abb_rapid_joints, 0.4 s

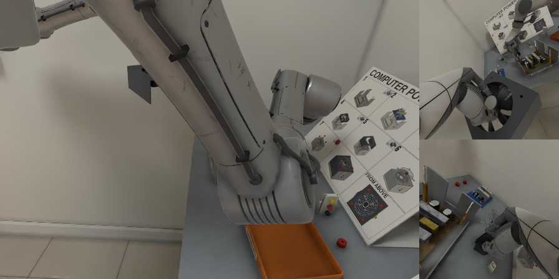R joints 22 20 -19 86 40 -65 -23, 657 -206 38, 0 0 -100, 72 69 0, 4, tips 17 40 134, 26 60 135, 7 60 135, -11 47 60. L joints 22 44 -38 131 34 -77 29, 530 164 208, 0 0 -100, -83 56 0, 22, tips 14 -25 134, 17 -76 135, 7 -49 67, -11 -47 60. Torso joints 848. Base. Camera -1 -447 438, 69 52 -50, 63 -77 7
T_ROB_R: MoveAbsJ [21.9,20.2,-18.7,86.0,39.9,-64.8,-22.8], vmax, fine, tool0;
T_ROB_R: g_MoveTo 4.0;
T_ROB_R: Set_thumb [16.8,39.7,133.9];
T_ROB_R: Set_index [25.8,60.1,135.2];
T_ROB_R: Set_middle [7.3,59.7,135.1];
T_ROB_R: Set_ring [-10.6,46.5,60.5];
T_ROB_L: MoveAbsJ [22.3,44.0,-38.4,131.1,34.0,-77.3,29.0], vmax, fine, tool0;
T_ROB_L: g_MoveTo 21.5;
T_ROB_L: Set_thumb [14.3,-24.6,134.1];
T_ROB_L: Set_index [17.4,-75.8,135.3];
T_ROB_L: Set_middle [6.8,-48.8,67.5];
T_ROB_L: Set_ring [-10.9,-46.9,60.3];
Set_torso [848.3];
Set_base [0.0,0.0,0.0];

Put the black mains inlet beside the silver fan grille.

T_ROB_R: g_MoveTo 5.7;
T_ROB_R: Set_thumb [16.8,38.6,133.9];
T_ROB_R: Set_index [25.7,61.1,135.2];
T_ROB_R: Set_middle [7.2,60.8,135.1];
T_ROB_R: Set_ring [-10.6,45.9,60.8];
T_ROB_L: MoveAbsJ [22.3,44.1,-38.3,131.2,34.1,-77.4,29.1], vmax, fine, tool0;
T_ROB_L: g_MoveTo 6.2;
T_ROB_L: Set_thumb [14.3,-52.6,126.1];
T_ROB_L: Set_index [19.8,-48.7,126.4];
T_ROB_L: Set_middle [6.9,-48.1,67.7];
T_ROB_L: Set_ring [-10.9,-47.0,60.3];
